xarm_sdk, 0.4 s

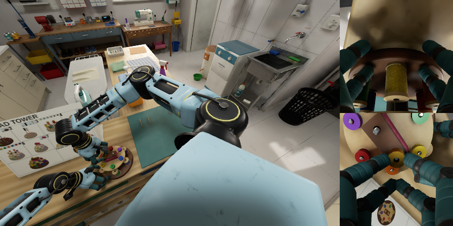R 476 -62 133, 0 0 -100, -33 95 0, 13, tips 18 -14 130, 19 15 130, -19 4 130, -19 -5 131. L 457 6 26, -3 -35 -94, 99 -10 0, 60, tips 19 38 131, 19 -38 131, -19 -38 131, -19 37 131. Base. Head -60 50. Camera 91 -66 684, 32 -55 -77, -86 -51 0
right.set_servo_cartesian([476.4, -62.3, 132.7, 179.9, 0.0, -161.0])
right.set_gripper_position(98)
right.move_thumb(18.3, -14.1, 129.5)
right.move_index(18.6, 15.0, 130.4)
right.move_middle(-18.6, 4.3, 130.2)
right.move_ring(-18.6, -5.0, 130.6)
left.set_servo_cartesian([456.7, 6.4, 26.2, 179.8, 20.7, 84.0])
left.set_gripper_position(453)
left.move_thumb(18.6, 37.7, 131.2)
left.move_index(18.6, -37.9, 131.0)
left.move_middle(-18.6, -37.8, 130.8)
left.move_ring(-18.6, 37.4, 131.0)
base.move(0.0, 0.0, 0.0)
head.move(-59.7, 50.5)

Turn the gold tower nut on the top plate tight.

right.set_servo_cartesian([478.3, -68.6, 133.1, 179.9, -0.1, -178.0])
right.set_gripper_position(0)
right.move_thumb(19.0, 10.7, 116.7)
right.move_index(18.6, -23.0, 105.4)
right.move_middle(-18.6, -31.5, 101.3)
right.move_ring(-18.6, 32.0, 100.6)
left.set_servo_cartesian([456.6, 6.8, 19.8, 180.0, 20.0, 84.1])
left.set_gripper_position(457)
left.move_thumb(18.6, 38.0, 131.2)
left.move_index(18.6, -38.3, 131.1)
left.move_middle(-18.6, -41.5, 132.1)
left.move_ring(-18.6, 46.4, 131.1)
head.move(-59.6, 50.5)
